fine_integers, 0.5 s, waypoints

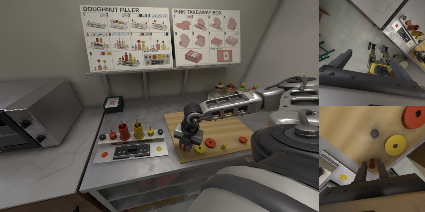R 267 -326 35, 0 0 -100, -87 -49 0, 29. L 330 200 468, 0 0 -100, 0 -100 0, 110. Base. Head -38 36. Camera 109 -53 489, 64 -49 -59, -61 -79 0
26724,-32587,3503,-27072,15908,-4,2866,33005,19969,46833,31412,7,-5,11000,0,0,0,-6548,6288

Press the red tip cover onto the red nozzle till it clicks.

27277,-31876,4699,-27208,15672,-7,0,33005,19969,46832,31412,6,-5,11000,0,0,3,-6537,6275
